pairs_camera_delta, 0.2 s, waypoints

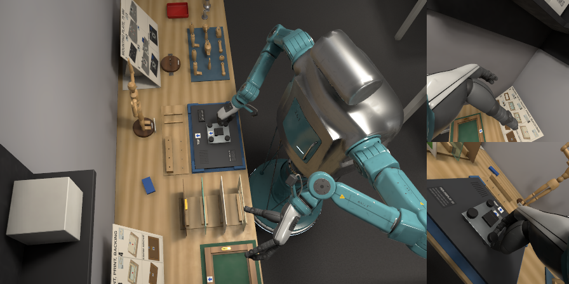R 56 -90 1762, -1 44 90, -96 26 -13, 6, tips 9 32 124, 18 63 125, 7 44 70. L 94 236 982, -88 17 44, -1 -94 34, 96, tips 15 12 123, 21 -106 124, 4 -106 125. Base. Camera 1591, 3 -44 -90

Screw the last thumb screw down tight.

R: position x=+3 y=+2 z=+0 rotation rx=-0.1 ry=+0.2 rz=-0.1 grip=-6 thumb thumb_x=+11 thumb_y=+13 thumb_z=-4 index index_x=+0 index_y=-13 index_z=-4 middle middle_x=+0 middle_y=+0 middle_z=+0 | L: position x=+0 y=+1 z=+0 rotation rx=+0.1 ry=+0.1 rz=-0.1
